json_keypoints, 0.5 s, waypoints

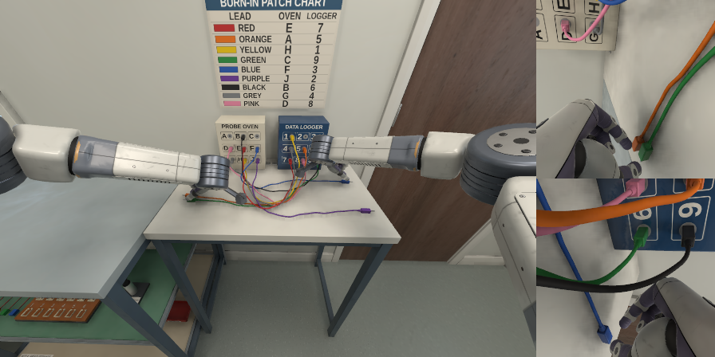R 696 -285 32, -4 -70 -71, 100 -5 0, 7, tips 15 31 124, 15 63 126, 6 44 74, -10 41 66, -21 40 59. L 586 248 33, 2 71 -70, -100 3 0, 7, tips 15 -31 124, 16 -63 125, 7 -44 74, -10 -40 66, -22 -40 59. Base. Head 0 34. Camera 139 0 399, 83 0 -56, 0 -100 0
{"right": {"points": [701.1, -200.5, 117.2, 682.9, -284.4, 32.2, 709.8, -285.8, 32.1], "thumb": [15.0, 31.4, 124.0], "index": [15.2, 62.7, 125.5], "middle": [6.3, 43.9, 73.8], "ring": [-10.0, 40.5, 66.0], "little": [-21.3, 39.5, 59.1]}, "left": {"points": [583.5, 162.5, 117.6, 572.3, 248.2, 33.3, 599.4, 247.4, 33.2], "thumb": [15.2, -31.1, 124.3], "index": [15.7, -62.6, 125.1], "middle": [6.5, -43.8, 74.2], "ring": [-10.0, -40.4, 66.0], "little": [-21.6, -39.6, 58.9]}, "base": [0.0, 0.0, 0.000], "head": [0.001, 0.599]}

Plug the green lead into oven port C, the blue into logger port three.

{"right": {"points": [701.4, -200.8, 96.3, 683.2, -284.7, 11.4, 710.3, -286.1, 11.3], "thumb": [14.9, 31.4, 124.0], "index": [15.1, 62.7, 125.5], "middle": [6.3, 43.8, 73.8], "ring": [-10.0, 40.6, 66.2], "little": [-20.9, 39.5, 58.6]}, "left": {"points": [583.3, 162.3, 97.2, 572.1, 248.0, 12.8, 599.6, 247.1, 12.7], "thumb": [15.3, -31.2, 124.3], "index": [14.9, -62.7, 125.1], "middle": [6.5, -43.8, 74.3], "ring": [-10.0, -40.1, 65.9], "little": [-21.8, -39.9, 58.4]}, "head": [-0.001, 0.600]}
